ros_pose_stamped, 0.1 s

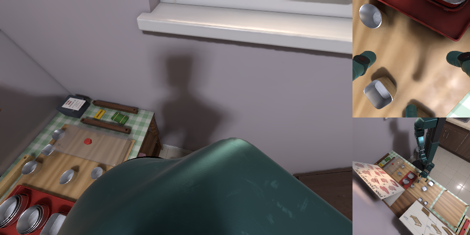R 185 492 85, 30 18 -94, -80 -48 -35, 111, tips 0 -64 153, 55 32 152, -55 32 152. Base. Head -42 59. Camera 80 -46 651, 38 -35 -85, -68 -74 0
pose: {position: {x: 0.1850, y: 0.4925, z: 0.0852}, orientation: {x: -0.857, y: 0.485, z: -0.088, w: 0.152}}
gripper: {position: 0.1111}
thumb: {thumb_x: 0.0000, thumb_y: -0.0639, thumb_z: 0.1528}
index: {index_x: 0.0552, index_y: 0.0319, index_z: 0.1523}
middle: {middle_x: -0.0554, middle_y: 0.0320, middle_z: 0.1523}
base: {forward: 0.0000, left: 0.0000, turn_left: 0.000}
head: {pan: -0.741, tilt: 1.025}

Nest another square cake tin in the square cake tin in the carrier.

pose: {position: {x: 0.1434, y: 0.5226, z: 0.0840}, orientation: {x: -0.860, y: 0.479, z: -0.083, w: 0.154}}
gripper: {position: 0.1114}
thumb: {thumb_x: 0.0000, thumb_y: -0.0641, thumb_z: 0.1527}
index: {index_x: 0.0550, index_y: 0.0325, index_z: 0.1523}
middle: {middle_x: -0.0556, middle_y: 0.0318, middle_z: 0.1522}
base: {forward: -0.0002, left: 0.0000, turn_left: 0.000}
